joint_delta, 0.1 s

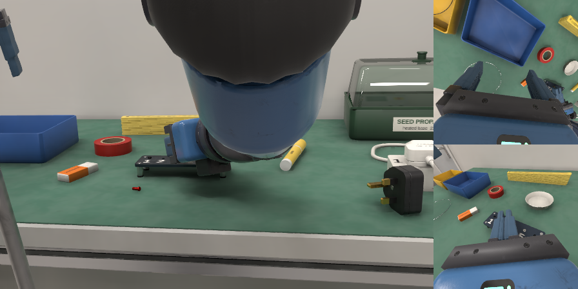R joints -4 1 71 85 -35 84, 573 -57 41, 72 62 -31, 65 -76 -1, 4. L joints 6 20 92 7 -102 -167, 589 244 144, 19 -10 -98, 28 -95 15, 94. Torso joints 791. Camera -129 -239 230, 95 17 -25, 17 -99 -3

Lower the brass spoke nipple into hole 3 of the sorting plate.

R506505458628489372496
